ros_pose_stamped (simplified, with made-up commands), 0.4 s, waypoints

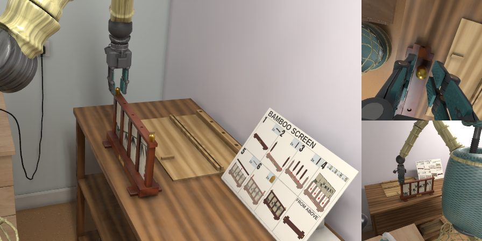R 648 -220 226, 0 0 -100, 70 -71 0, 29. Base. Camera -718 -955 849, 85 30 -43, 37 -92 10
pose: {position: {x: 0.6482, y: -0.2199, z: 0.2256}, orientation: {x: 0.926, y: 0.378, z: -0.001, w: 0.000}}
gripper: {position: 0.0294}
base: {forward: 0.0000, left: 0.0000, turn_left: 0.000}

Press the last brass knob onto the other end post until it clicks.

pose: {position: {x: 0.6286, y: -0.2195, z: 0.2811}, orientation: {x: 0.926, y: 0.378, z: -0.003, w: -0.001}}
gripper: {position: 0.0804}
